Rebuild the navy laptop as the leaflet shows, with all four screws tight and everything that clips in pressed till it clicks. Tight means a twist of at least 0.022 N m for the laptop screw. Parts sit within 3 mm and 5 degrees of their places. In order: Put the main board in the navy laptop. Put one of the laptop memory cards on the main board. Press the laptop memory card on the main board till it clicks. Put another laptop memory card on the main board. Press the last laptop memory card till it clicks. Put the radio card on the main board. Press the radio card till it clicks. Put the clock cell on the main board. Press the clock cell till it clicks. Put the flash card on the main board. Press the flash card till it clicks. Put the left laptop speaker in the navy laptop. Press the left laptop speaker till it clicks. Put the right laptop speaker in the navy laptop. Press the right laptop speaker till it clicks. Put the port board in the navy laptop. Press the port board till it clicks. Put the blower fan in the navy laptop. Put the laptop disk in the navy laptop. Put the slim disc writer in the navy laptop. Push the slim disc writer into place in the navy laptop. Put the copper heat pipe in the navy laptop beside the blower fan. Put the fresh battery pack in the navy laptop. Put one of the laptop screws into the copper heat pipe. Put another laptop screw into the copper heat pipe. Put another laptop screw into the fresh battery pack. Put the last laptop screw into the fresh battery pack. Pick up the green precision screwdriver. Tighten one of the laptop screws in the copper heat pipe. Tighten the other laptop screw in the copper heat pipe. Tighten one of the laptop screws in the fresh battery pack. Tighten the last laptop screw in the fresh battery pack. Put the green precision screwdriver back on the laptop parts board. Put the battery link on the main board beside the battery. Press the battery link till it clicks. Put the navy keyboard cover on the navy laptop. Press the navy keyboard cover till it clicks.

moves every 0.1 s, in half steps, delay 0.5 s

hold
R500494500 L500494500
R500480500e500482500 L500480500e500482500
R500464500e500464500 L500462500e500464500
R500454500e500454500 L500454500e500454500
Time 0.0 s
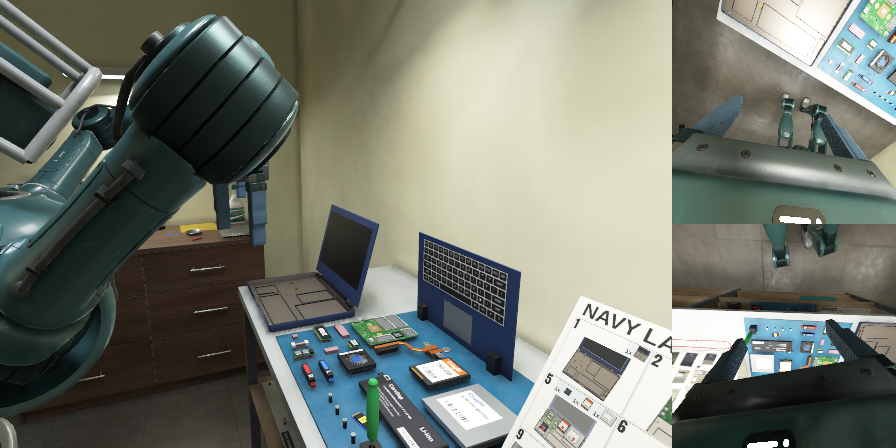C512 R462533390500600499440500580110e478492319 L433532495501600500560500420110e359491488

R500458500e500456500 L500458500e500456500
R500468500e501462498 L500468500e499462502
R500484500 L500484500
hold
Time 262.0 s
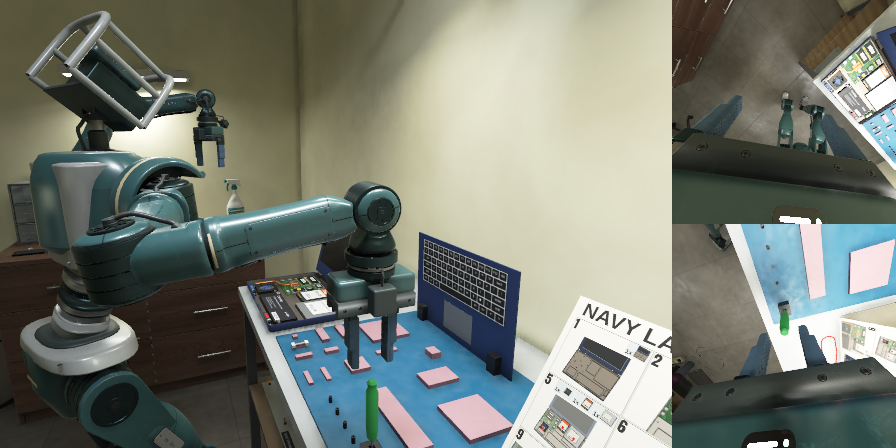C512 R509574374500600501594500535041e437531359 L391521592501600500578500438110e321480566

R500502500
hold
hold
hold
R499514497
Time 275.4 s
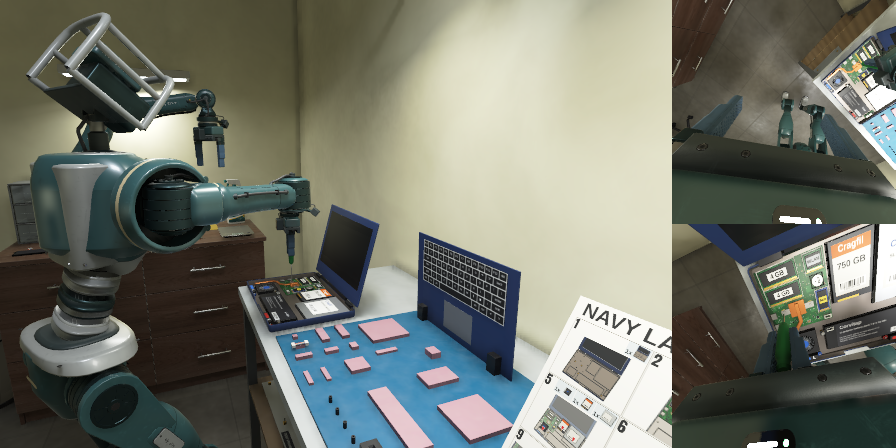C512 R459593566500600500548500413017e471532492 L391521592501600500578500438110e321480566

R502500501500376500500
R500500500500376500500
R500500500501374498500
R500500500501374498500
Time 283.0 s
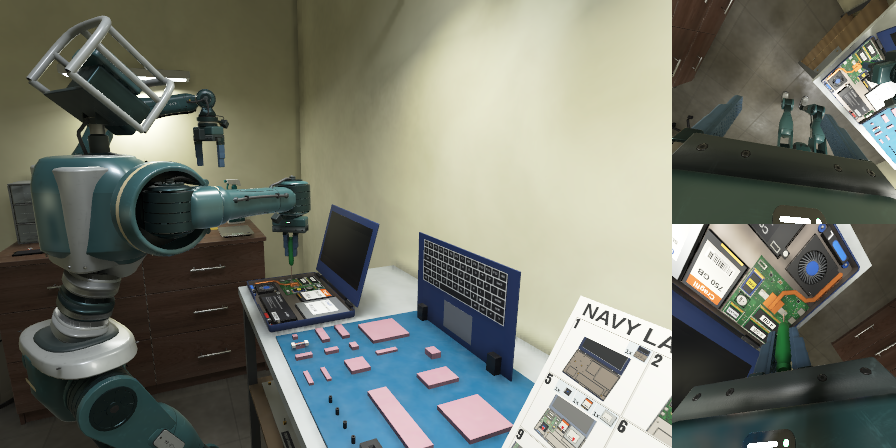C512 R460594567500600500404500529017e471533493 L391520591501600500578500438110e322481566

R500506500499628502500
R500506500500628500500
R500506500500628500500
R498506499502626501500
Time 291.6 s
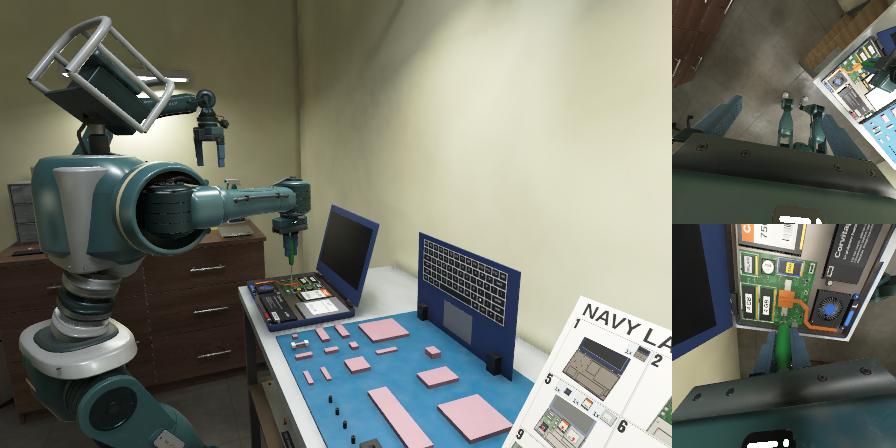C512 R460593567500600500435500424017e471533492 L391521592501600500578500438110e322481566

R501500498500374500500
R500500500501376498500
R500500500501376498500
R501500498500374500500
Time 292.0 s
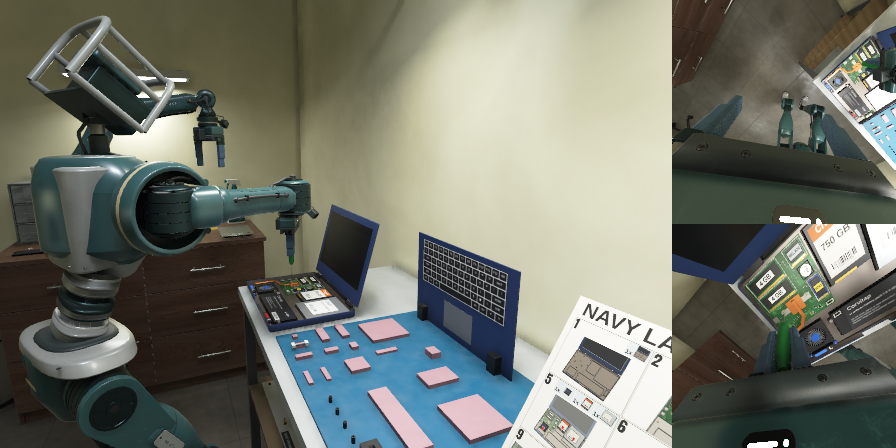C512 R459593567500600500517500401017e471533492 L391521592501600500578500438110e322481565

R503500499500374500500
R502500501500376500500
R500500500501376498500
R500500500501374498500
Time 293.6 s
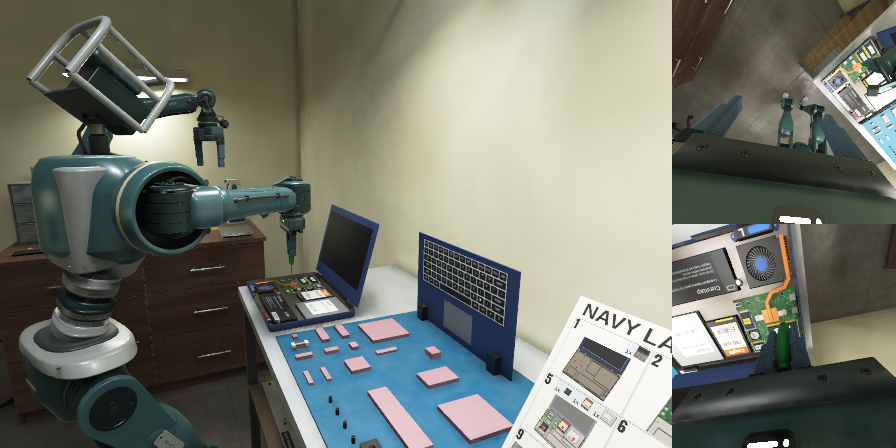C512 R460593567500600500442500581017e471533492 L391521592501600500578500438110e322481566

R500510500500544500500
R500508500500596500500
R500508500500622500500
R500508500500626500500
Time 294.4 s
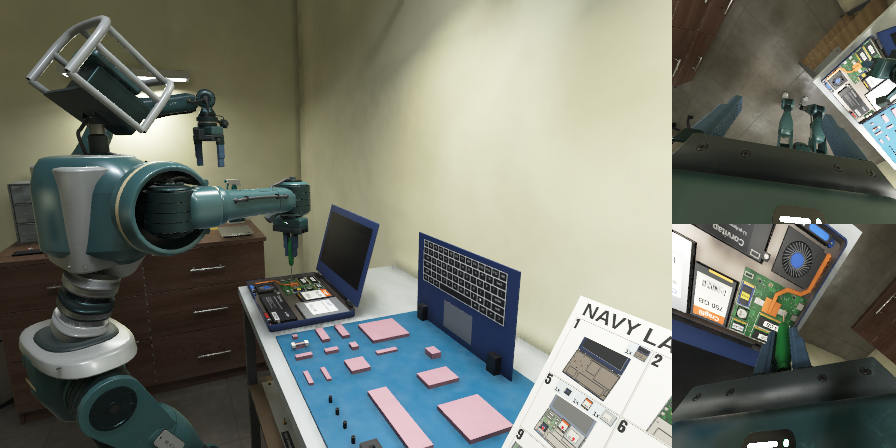C512 R460594567500600500425500566017e471534493 L391520591501600501578500438110e322481566

R500512500500628500500
R500514500500628500500
R498514499502626501500
R500514500502626501500
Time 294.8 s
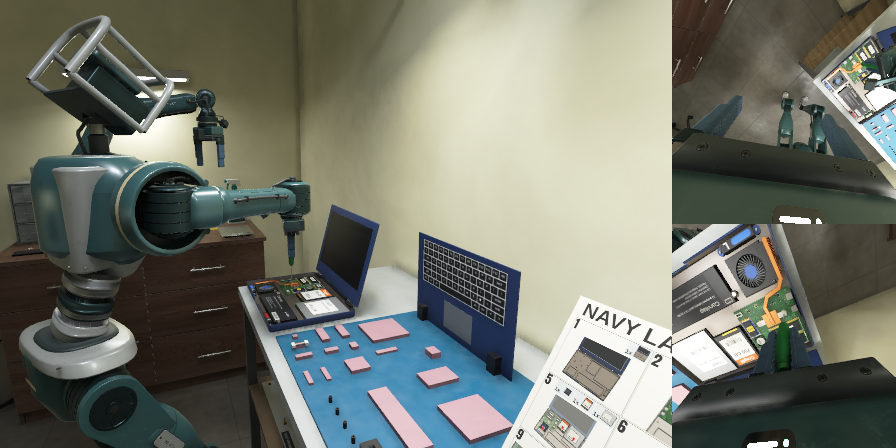C512 R460594566500600500504500600017e471534493 L391521591501600501578500438110e322481566

R500516500501628503500
R499516502499628502500
R499516502500628500500
R499516502500628500500e500502500
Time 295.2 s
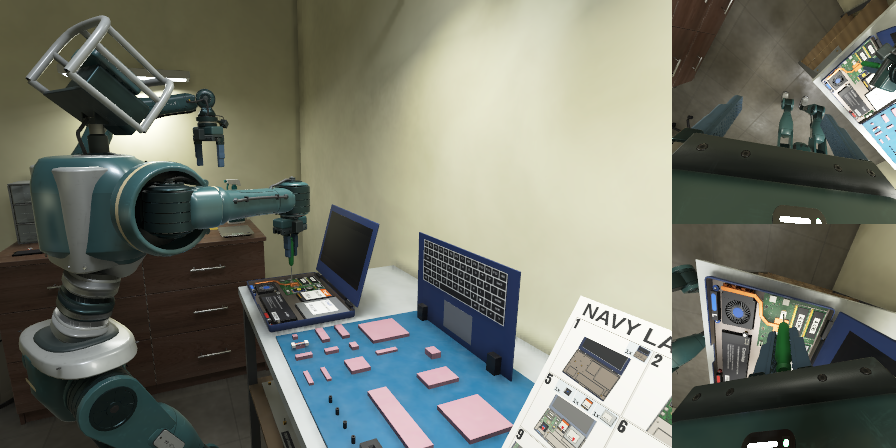C512 R460594566501600500581500559017e471534493 L391520591501600501578500438110e322481566

R499518502502628501500e502500501
R499518502502628501500e502504501
R499518502500626500500
R501518503500626500500
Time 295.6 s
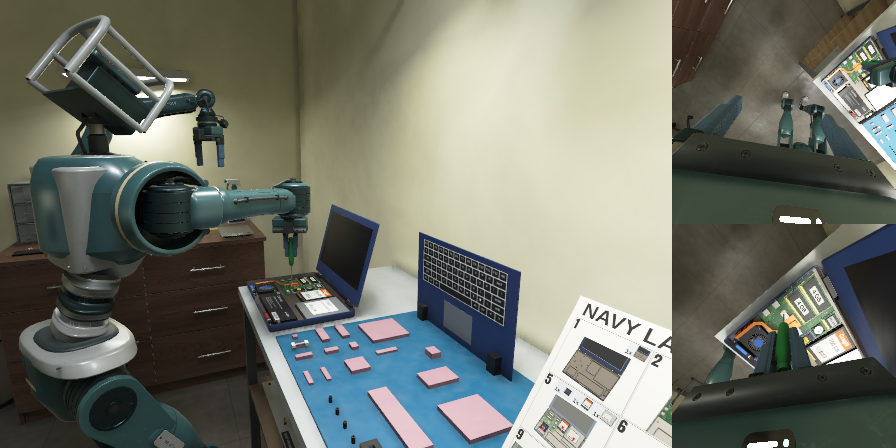C512 R460594566500600499596500473017e471535493 L391520591501600501578500438110e322481566

R501516503500628500500
R502516501502630501500
R502516501502628501500
R502516501499620502500
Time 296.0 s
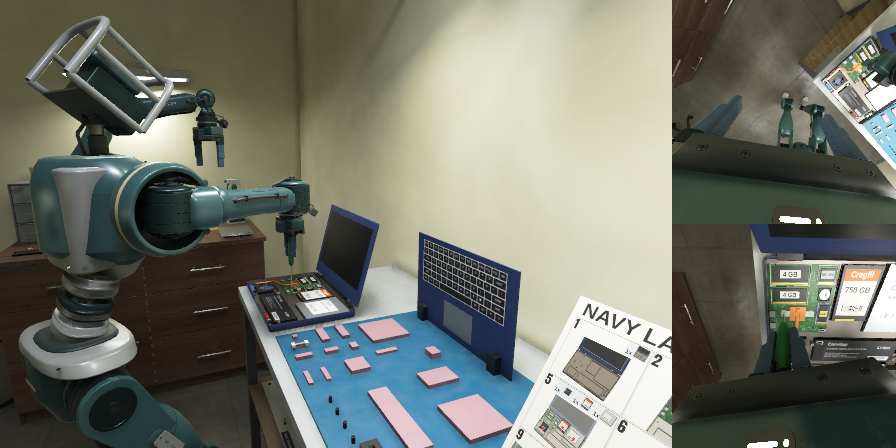C512 R459594566500600500540500408017e471534493 L391520591501600501578500438110e322481565

R502518501499578502500
R502518501500534500500
hold
hold
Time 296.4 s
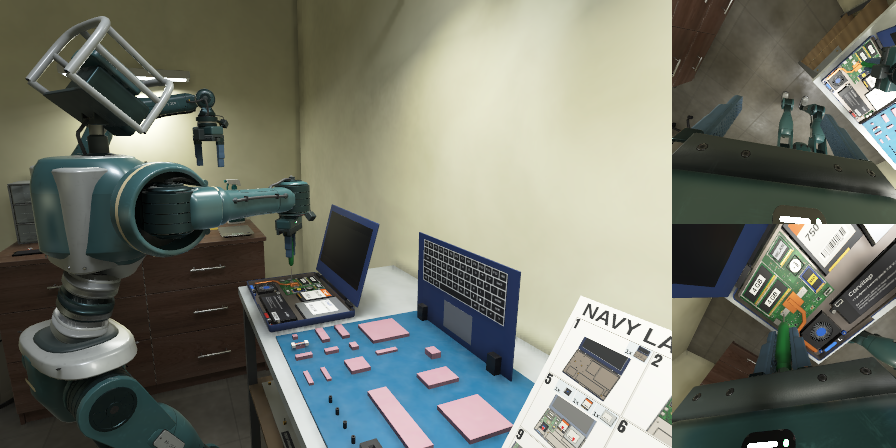C512 R459594566500600500453500412017e471534493 L391520591501600501578500438110e322481565

R502506501
R500494500
R498484504
R495478506
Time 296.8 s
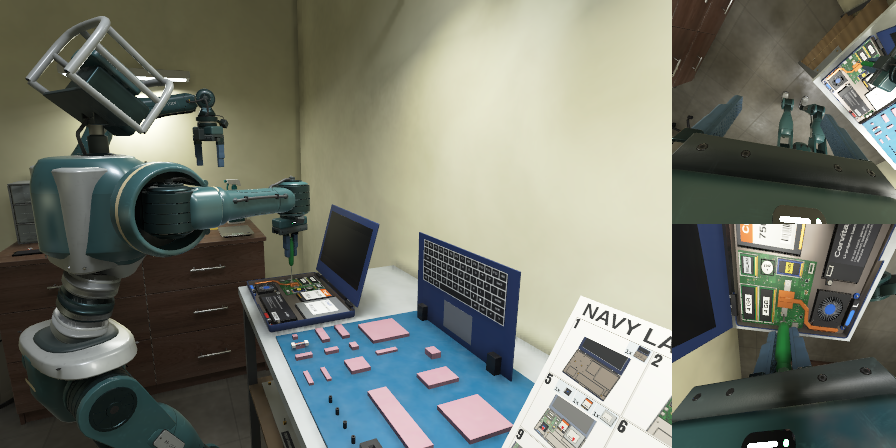C512 R459594567500600500426500433017e471534493 L391520591501600501578500438110e322481565

R493484505
hold
hold
hold
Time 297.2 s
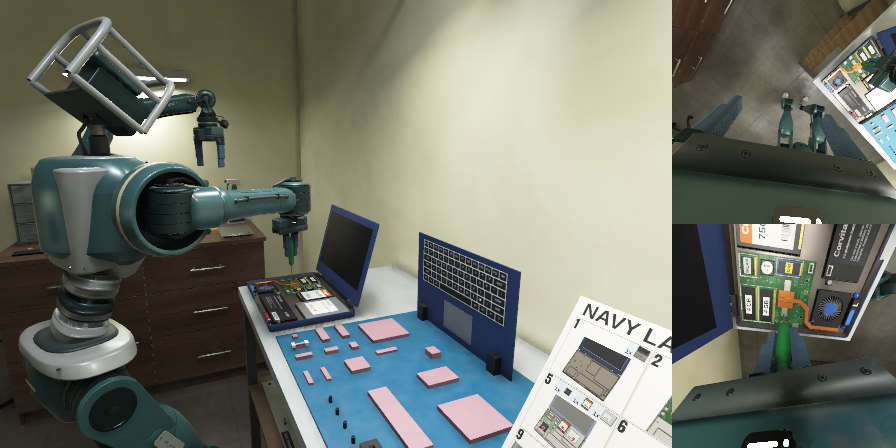C512 R460593567500600500425500433017e471533493 L391521592501600500578500438110e322481565

hold
hold
hold
R501494498500496500500
R501488498500488500500
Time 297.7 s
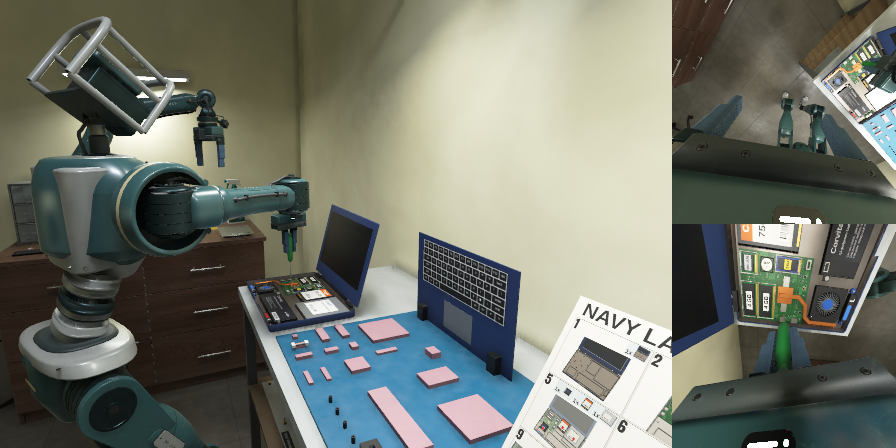C512 R459591568500600500425500434017e470532493 L391521592501600500578500438110e322481565

R503486499500464500500
R502492496500438500500
R504496493500416500500
R505498491500402500500
R505496491500396500500
R504496493501394498500
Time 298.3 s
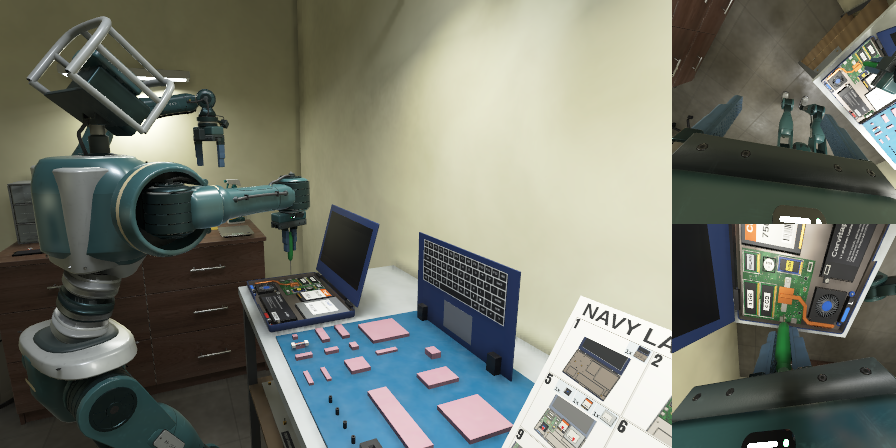C512 R459589567500600500434500425017e471531493 L391521592501600500578500438110e322481565

R504498493501402498500
R504498493500410500500
R504498493500412500500
R504500493500408500500
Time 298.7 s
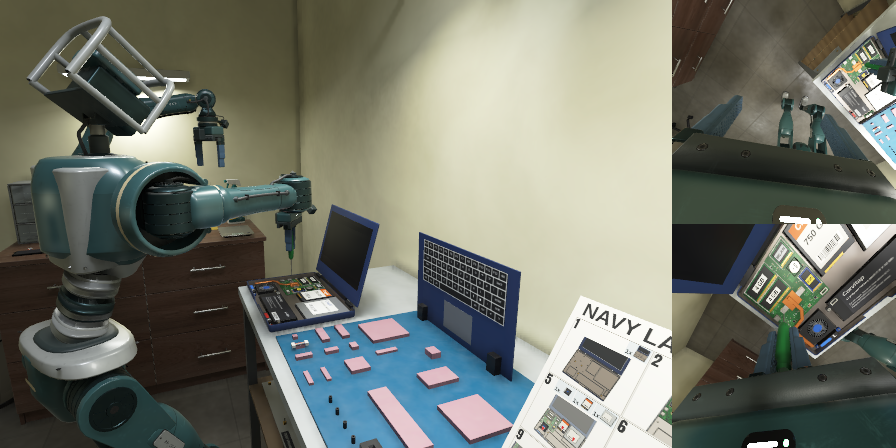C512 R460588566500600500494500400017e472531492 L391521592501600500578500438110e322481565

R504500493500402500500
R505500491500396500500
R505500491500394500500
R505500491501394498500
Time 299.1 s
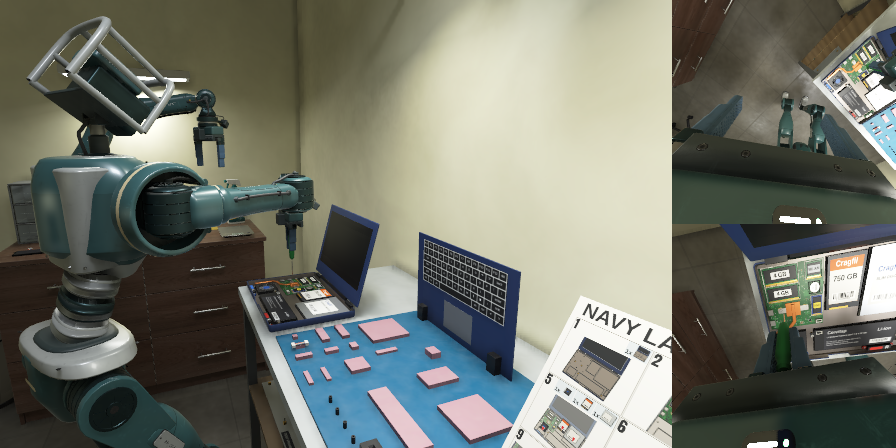C512 R460588564500600500558500419017e474531490 L391521592501600500578500438110e322481565

R504500493500394500500
R504500493500392500500
R505500491500392500500
R505500491500392500500
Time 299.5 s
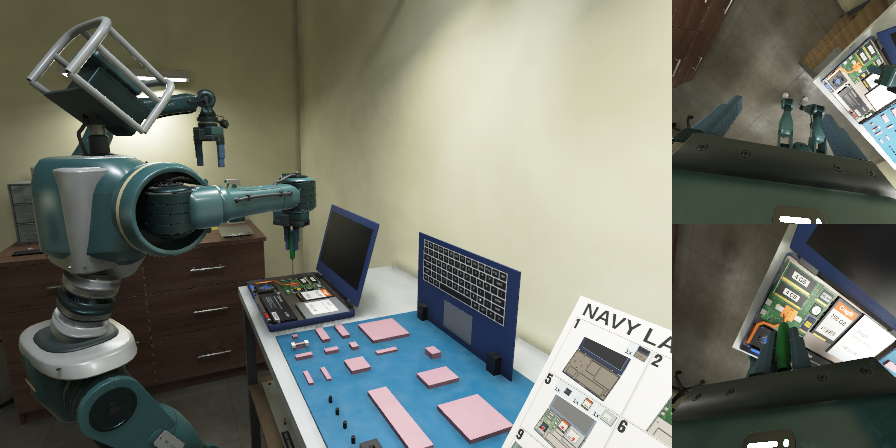C512 R461588563500600500598500478017e475531489 L391521592501600500578500438110e322481565

R505500491500394500500
R504500493500394500500
R505500491500394500500
R505500491500392500500
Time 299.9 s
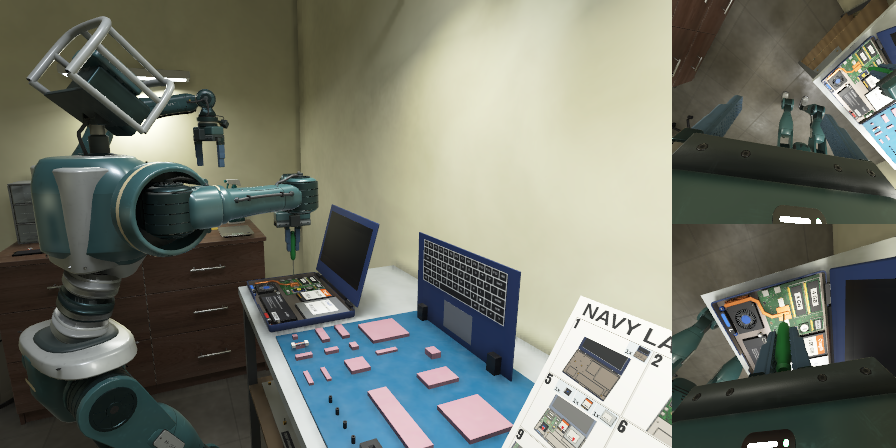C512 R462588561500600500585500552017e477531487 L391521592501600500578500438110e322481565

R505500491500392500500
R504498493500392500500
R504500493500394500500
R505500491500394500500
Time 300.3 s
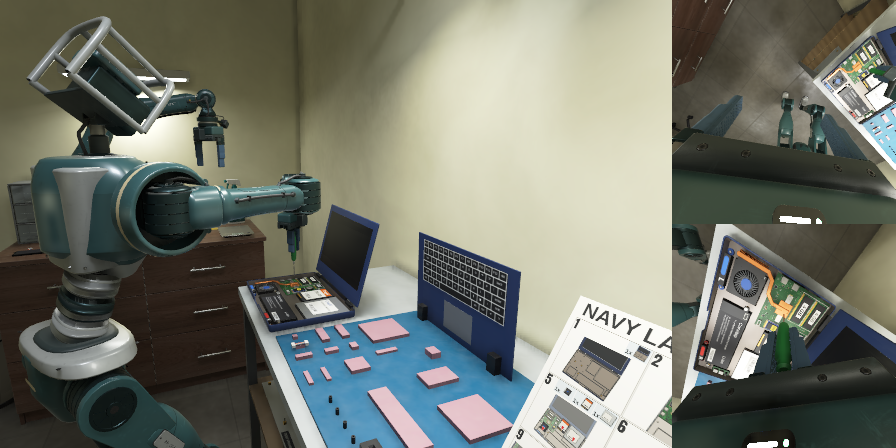C512 R463588559500600500525500597017e478531486 L391521592501600500578500438110e322481565

R505500491501392498500
R505500491501394498500
R504500493500408500500
R503502495500424500500
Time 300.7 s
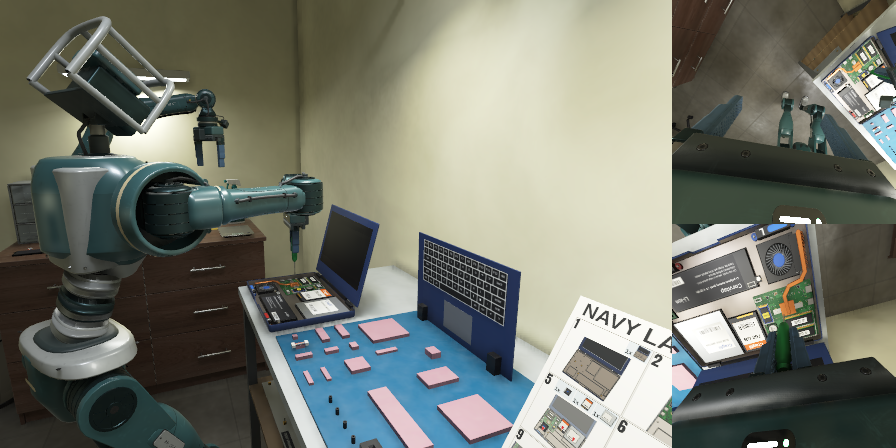C512 R464588557500600500450500587017e479531484 L391521592501600500578500438110e322481565

R501508498500452500500
R501514498500478500500
hold
hold
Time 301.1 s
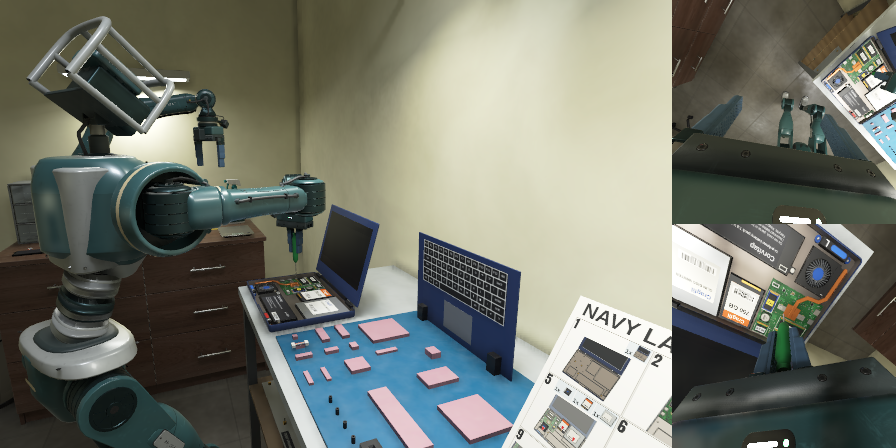C512 R465588556500600500405500531017e481531482 L391521592501600500578500438110e322481565

hold
hold
hold
hold
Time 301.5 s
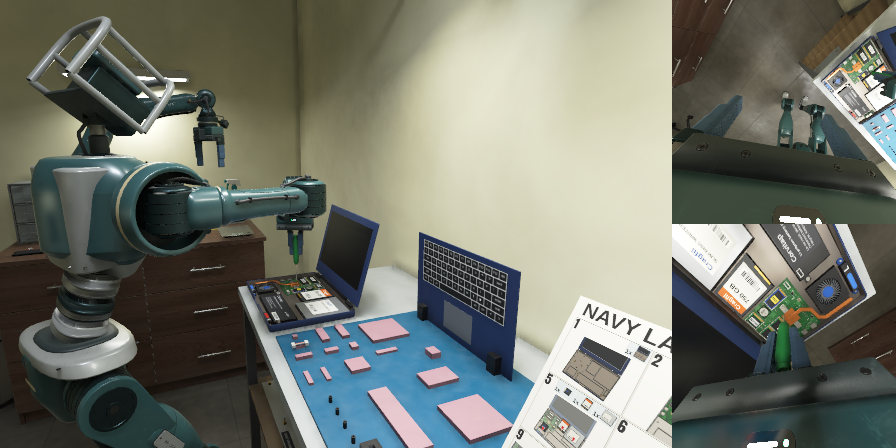C512 R465590555500600500400500509017e481532482 L391521592501600500578500438110e322481565

hold
R500506496 Le496492503
R498512490
R498516490
R501516494
R501512498
R500508500
hold
